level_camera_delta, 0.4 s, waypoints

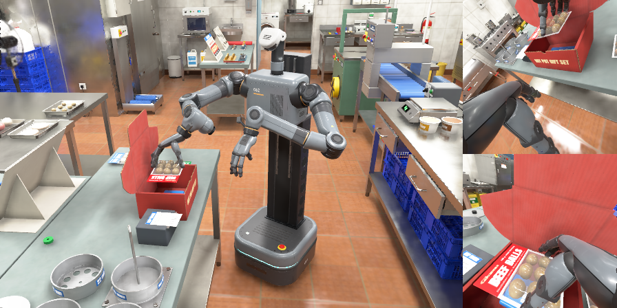R -275 678 1332, -4 91 -42, -100 -1 9, 96, tips 17 -14 121, 29 105 124, 6 104 125, -18 105 121. L 30 722 1403, 9 99 15, 61 -17 78, 96, tips 17 13 122, 29 -106 123, 6 -107 125, -18 -107 121. Base. Camera 852, -1 43 90, 100 2 0

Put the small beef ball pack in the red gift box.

R500528501500500500491t500521505i501493503m500488501r499498501 L500500500 B500500500
